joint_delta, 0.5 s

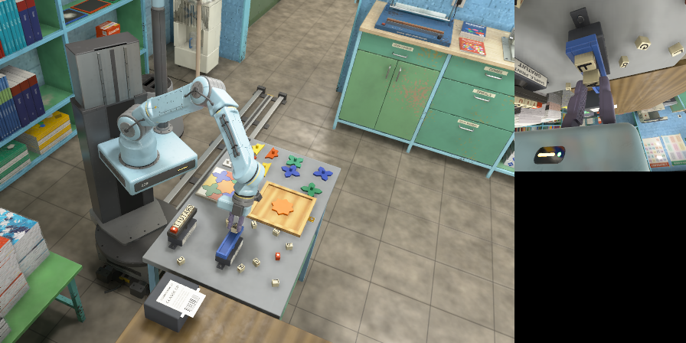R joints -27 47 -39 77 -3 59 42, 699 8 99, 21 -29 -93, 89 46 6, 20. Torso joints 418. Base. Camera 1369 -629 1140, -53 54 -65, 64 76 11

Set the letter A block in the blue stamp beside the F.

R494502501510504488507492 B500500500
